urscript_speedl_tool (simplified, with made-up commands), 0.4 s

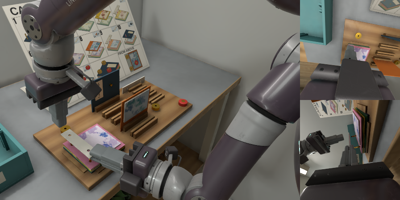R -81 387 337, -90 4 43, 3 100 -3, 2. L -174 351 397, -11 99 9, 66 1 75, 0. Base. Camera 450, 4 59 81, 100 -7 0

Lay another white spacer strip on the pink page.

right: speedl(in_tool([0.003, 0.007, -0.004, -0.01, -0.02, 0.02]), a=5)
right: rq_move(254)
left: speedl(in_tool([0.000, 0.000, 0.000, 0.00, 0.00, 0.00]), a=5)
left: rq_move(255)
set_base([0.000, 0.000, 0.000])
